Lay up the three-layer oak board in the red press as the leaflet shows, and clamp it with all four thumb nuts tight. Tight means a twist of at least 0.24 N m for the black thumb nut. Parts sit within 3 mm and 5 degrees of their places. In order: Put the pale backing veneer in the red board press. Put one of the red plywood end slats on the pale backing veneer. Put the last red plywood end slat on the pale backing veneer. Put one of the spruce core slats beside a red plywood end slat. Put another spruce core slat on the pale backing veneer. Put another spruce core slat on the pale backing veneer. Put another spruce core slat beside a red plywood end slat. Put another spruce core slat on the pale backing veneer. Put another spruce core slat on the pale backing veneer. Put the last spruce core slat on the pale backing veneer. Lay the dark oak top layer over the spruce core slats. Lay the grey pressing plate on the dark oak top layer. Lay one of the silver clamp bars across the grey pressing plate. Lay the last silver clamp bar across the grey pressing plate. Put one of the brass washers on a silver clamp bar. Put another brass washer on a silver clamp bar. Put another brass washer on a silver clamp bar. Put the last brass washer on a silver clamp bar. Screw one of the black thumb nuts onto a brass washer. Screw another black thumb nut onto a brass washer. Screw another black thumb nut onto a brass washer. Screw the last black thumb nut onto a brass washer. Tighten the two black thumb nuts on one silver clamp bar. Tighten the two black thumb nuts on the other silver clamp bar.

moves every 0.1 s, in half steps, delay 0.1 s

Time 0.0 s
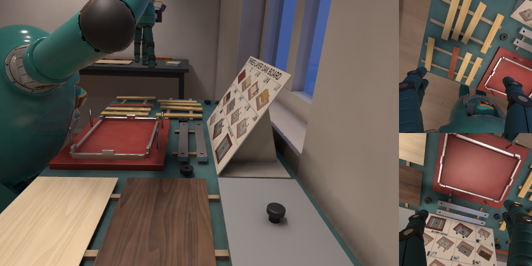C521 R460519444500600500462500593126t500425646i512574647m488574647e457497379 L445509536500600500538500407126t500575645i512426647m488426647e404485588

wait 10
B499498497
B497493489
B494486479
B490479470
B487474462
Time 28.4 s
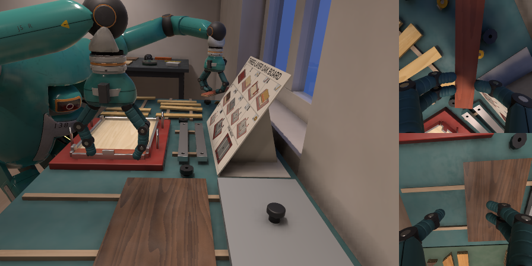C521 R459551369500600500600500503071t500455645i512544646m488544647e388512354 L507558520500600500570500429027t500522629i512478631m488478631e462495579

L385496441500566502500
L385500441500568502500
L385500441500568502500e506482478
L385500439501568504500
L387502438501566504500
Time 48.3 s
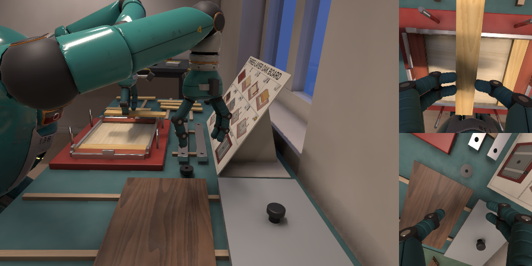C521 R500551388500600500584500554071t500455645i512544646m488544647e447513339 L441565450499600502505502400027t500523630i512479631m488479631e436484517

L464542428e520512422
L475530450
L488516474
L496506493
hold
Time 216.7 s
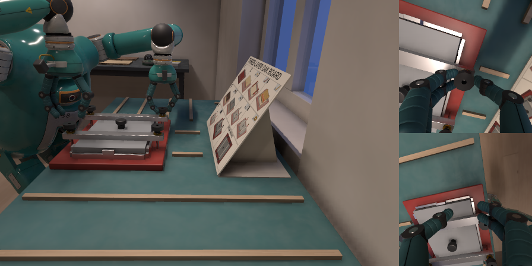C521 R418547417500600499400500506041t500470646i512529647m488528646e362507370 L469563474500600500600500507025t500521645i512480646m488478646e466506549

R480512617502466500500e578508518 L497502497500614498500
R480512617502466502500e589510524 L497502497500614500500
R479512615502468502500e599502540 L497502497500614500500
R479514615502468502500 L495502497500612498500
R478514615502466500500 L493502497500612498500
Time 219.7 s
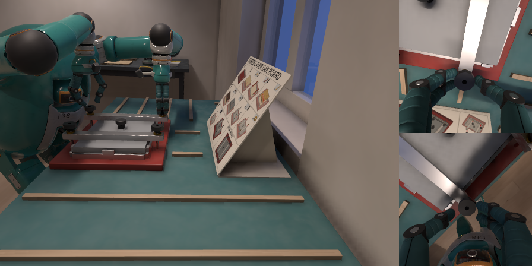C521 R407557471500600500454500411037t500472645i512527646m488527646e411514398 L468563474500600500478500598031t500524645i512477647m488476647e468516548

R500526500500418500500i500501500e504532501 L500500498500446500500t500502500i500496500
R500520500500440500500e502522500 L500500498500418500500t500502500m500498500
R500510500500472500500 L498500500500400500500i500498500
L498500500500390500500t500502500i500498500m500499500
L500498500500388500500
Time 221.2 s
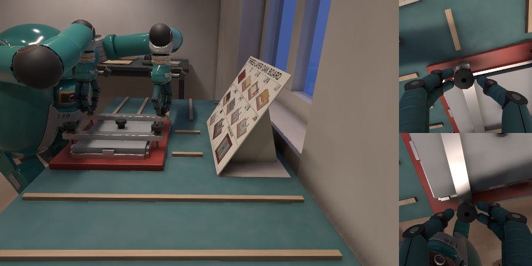C521 R407561471499600500488500401038t500472645i512527646m488527646e411520399 L468563473500600500497500400039t500529646i512473647m488473646e467510547

L502500500500390500500
L502500502500390502500
L500500502500388502500
L500500502500388500500
L500500500500388500500
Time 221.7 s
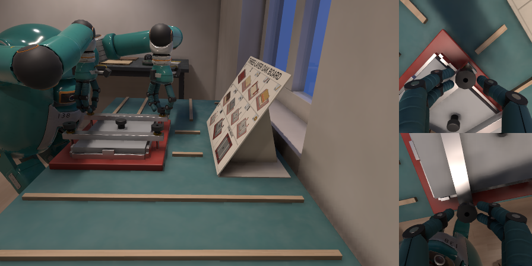C521 R407561471499600500488500401038t500472645i512527646m488527646e411520399 L468563473500600500586500448039t500529646i512473647m488473646e467508548

L500500500500388500500e498482500
L500500502500388500500
L500498500500388500500
L500500500500388500500
L500500500500388500500
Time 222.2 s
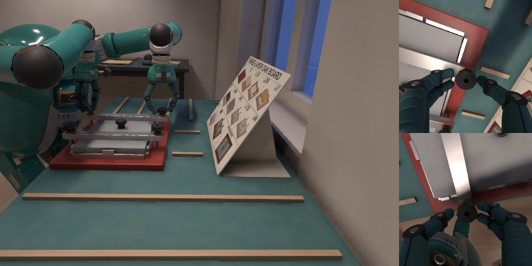C521 R407561471500600500488500401038t500472645i512527646m488527646e411520399 L468563473500600500581499559039t500529646i512473647m488473646e466504548

L498500502498396500500
L498500500498406500500
L500500500500432502500
L500500500500468500500
hold
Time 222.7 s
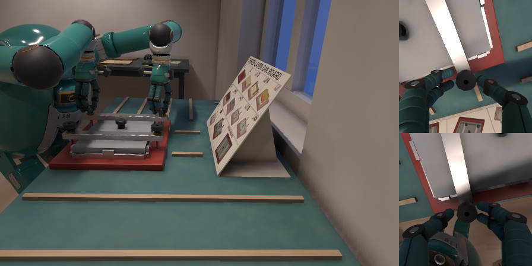C521 R407561471499600500488500401038t500472645i512527646m488527646e411520399 L468563474500600500532500595039t500529646i512473647m488473646e465502548

hold
hold
R500500500502502500500t500504500i500496500m500496500 L502500502500504502500t500494500i500505500m500504500
R500500502502504500500 L503500503500506502500
R500500502500504498500t500504500i500496500m500496500 L500500502500506500500t500494500i500505500m500504500
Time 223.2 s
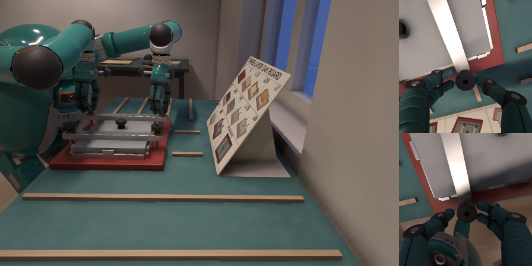C521 R407561471500600500486500401032t500475645i512524646m488525646e411520398 L468563474500600500535500594031t500524646i512476647m488476646e466503548

R500500500500510498500t500504500i500496500m500496500 L500500500500510500500t500495500i500505500m500504500
R500500500500538500500t500504500i500495500m500501500 L500500500500538500500t500499500i500505500m500504500
R500500500500570502500t500504500i500501500m500501500 L500500500500570500500t500493498i500503499m500504499
R500500500500592502500t500504499i500497499m500495499 L502500500500592498500t500483493i500510496m500511496e500502500
R500500500500606500500t500514495i500488496m500485496e492472493 L502502498500606498500t500480492i500511496m500512496
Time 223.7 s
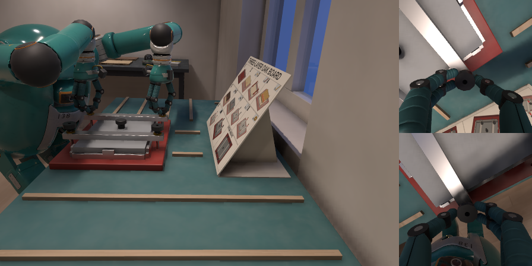C521 R407561471500600500442500419029t500478645i512524647m488525647e411517398 L468563474500600500574500567026t500522646i512480646m488478646e466504549

R500500500500610500500t500518492i500483494m500482494 L501500496500610500500i500511496m500513496
R502500500500612500500t500519492i500482494m500482494 L499500496500612500500t500480491i500513495m500515495
R502498500500612500500t500521491i500481494m500481494e492474493 L499500496500612500500t500477490i500515495m500516494
R500498498500612500500t500523489i500479493m500479493 L497498497500612500500t500476489i500515494m500517494
R500498498502612500500t500525488i500478492m500479492e487468495 L497498495500612500500i500516494m500518494
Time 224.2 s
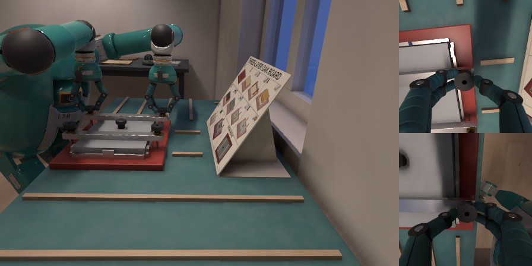C521 R408561471500600500402500521025t500480645i512521646m488522646e408510396 L469563474500600500591500459025t500521645i512481646m488478646e466507548

R500498500502610500500t500523490i500481493m500481493 L495498495500612500500t500476489
R500498500500610500500t500517493i500486495m500486495 L495498497498612500500
R498498500500612500500t500519492i500484495m500484495 L493498497498614500500
R498498500500612500500t500521490i500482493m500482493e490470500 L493498497500614498500
R498498500500612500500t500524488i500480492m500480492 L493498497500612500500
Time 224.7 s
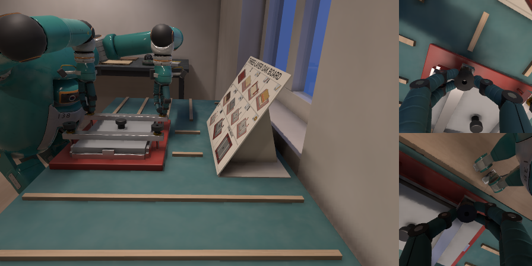C521 R407561470500600500460500592025t500479645i512521646m488522646e406503396 L469563473500600500519500402025t500521645i512481646m488478646e467510548

R498498500500612500500 L492498500500612500500e500504502
R500498502500610500500t500522490i500482493m500482493 L492498502500612500500
R498498502500610500500t500519492i500485495m500485495 L492500502500612500500
R498498502500612500500t500521491i500483494m500483494 L492498502500612500500
R500498502500612500500t500524489i500481493m500481493e490474502 L495498503500612500500
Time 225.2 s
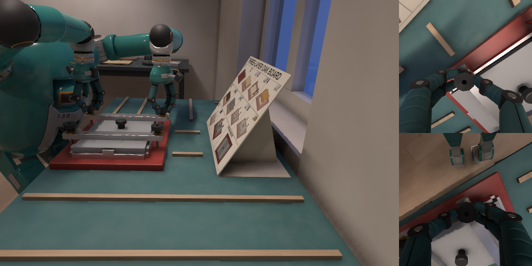C521 R407561471499600500561500579025t500479644i512521646m488522646e404497396 L468563473500600500423500436025t500521645i512480646m488478646e467512547

R500498502500612498500t500519492i500485495m500485495 L495500503500612500500
R500498502500612498500t500520492i500484495m500484495 L495498505500612500500
R500498502502612500500t500523490i500482494m500482494e489472504 L497498505502612500500e502500502
R500498502502612500500t500526488i500480492m500480493 L499498504502612500500m500519493
R502498502500610500500 L499498504500612502500
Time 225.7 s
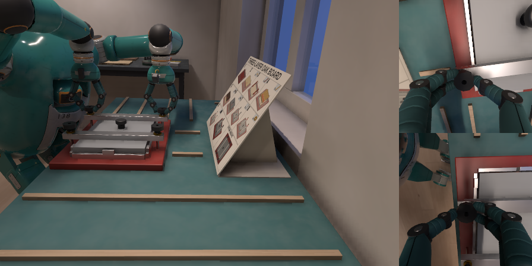C521 R406561471500600500599500486025t500479644i512521646m488522646e401490397 L468563473501600500407501536025t500520645i512480646m488478646e467514548

R502498502500610500500t500523489i500482493m500482493e491474508 L501498504500612502500
R502498502500610500500t500524489m500481493 L501498504500610500500
R502498502500600500500t500526488i500481493m500480493 L501498504500600500500
R502498502500584500500e491478508 L502498502502584500500
R502498502500550500500i500480492 L502498502502550500500
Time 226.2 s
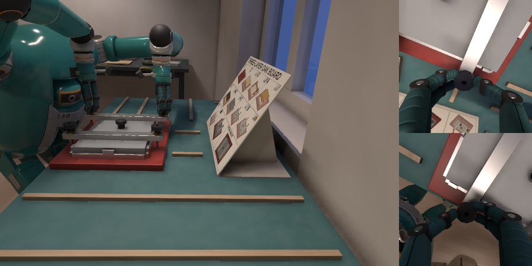C521 R407561471500600500545500411025t500479644i512520646m488522646e399483400 L468563474500600500476500597025t500520645i512480646m488478646e468516548

Lt500479491i500514495m500517494
L500498500500502500500t500484494i500511497m500514496
Lt500481492i500513496m500516495
Rt500519492i500485495m500485495 Lt500484494i500510497m500513496
Rt500507498i500495499m500495499 Lt500494498i500504499m500505499
R500498502500498500500t500499500i500501500m500501500 L500498498500498500500t500501500i500499500m500499500
R500498502500496500500t500498500i500502500m500502500 Lt500502500i500498500m500498500
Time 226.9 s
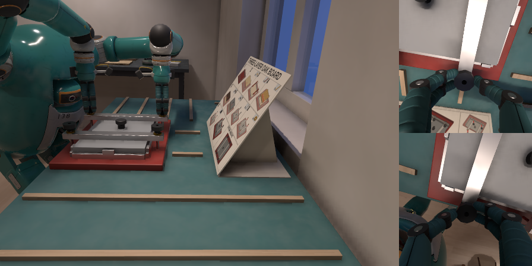C521 R407561472500600500539500408027t500478645i512522647m488523647e399483400 L468563474500600500483500598027t500522645i512480646m488477646e468516548

R500498502500490500500t500497500i500503500m500503500 L500500498500492500500t500502500i500497500m500497500
R500498502500464500500t500497500i500503500m500503500 L500500500500462500500t500503500i500496500m500496500
R498500500500432500500 L500500500500430500500m500498500
R498502498500408500500t500498500i500502500 L500500500500408500500t500503500i500497500e498488502
R500502498500396500500t500498500i500502500 L500500498500394500500i500498500
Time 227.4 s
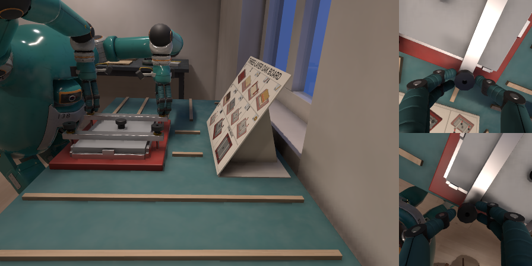C521 R407561472500600500569500428034t500475645i512525647m488527647e400486399 L468563474500600500448500585035t500526646i512475646m488473646e467515547

R500500498500392500500t500498501 L498500498500390500500t500502500i500498500
R500500498500392500500 L498502500500388502500
R500500500500392500500t500498500e505518497 L500500500498388500500m500499500
R500500500500390500500t500499500 L500500498500388500500i500499500
R500500498500390498500 L500500498500388500500e498488502
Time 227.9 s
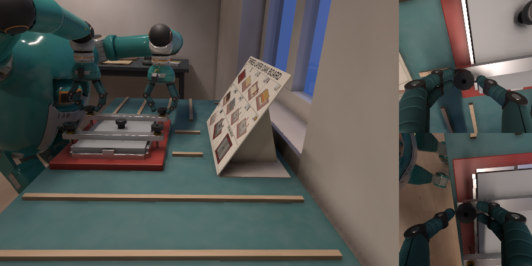C521 R407561472500600500597500522038t500472646i512527647m488527647e402492397 L468563473500600500400500497038t500528646i512473646m488473646e467514547

R500500498500392498500 L502498498500388500500
R500500500498392500500 L502500500500388500500
R502500502498390500500 L500500500500388500500
R502500500500390500500 L500500500498388500500
R500500500500392500500e506518499 L502500500498388500500
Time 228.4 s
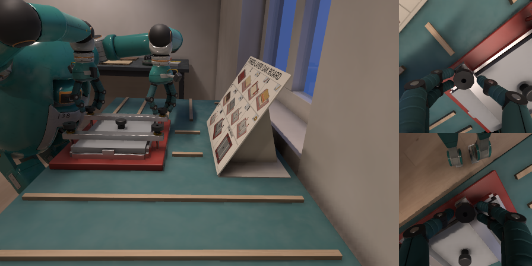C521 R407561471500600500520500598039t500471646i512527647m488527647e405500396 L468563473500600500464500407039t500528646i512473646m488472646e467511547

R500500500500392500500 L502500500500388500500
R502500500500390500500 L502500500500388500500
R502502502500390500500 L500500500500388502500e498486500
R500502502500392498500 L500500502500388502500
R500500502500392498500 L502498502500388500500
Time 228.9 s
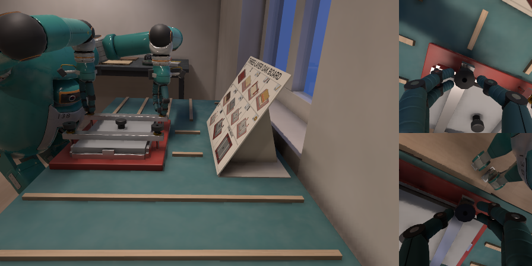C521 R407561471500600500433500574039t500471646i512527647m488527647e407507396 L468563473500600500556500417039t500528646i512473646m488472646e467508548

R500500502500390500500e507518503 L502500500500388500500
R500500500498390500500 L500500500500388500500
R500500502500392498500 L498500500500388500500
R500500502500392500500 L498500502500388500500
R498500500500390500500 L500500502500388500500
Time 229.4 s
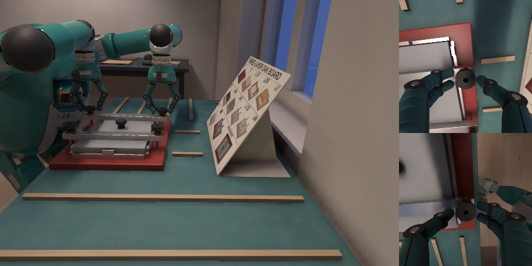C521 R407561472500600500402500480039t500471646i512527647m488527647e409513397 L468563473500600500600500509039t500528646i512473646m488472646e466506548

R498500500500390500500 L500500500500388500500
R500500500500394500500 L500500500498390500500
R500500502500404500500 L498500500498400500500
R498500502500418498500e506512507 L498500502500416502500e496484501
R500500500500452498500 L500500502500452502500
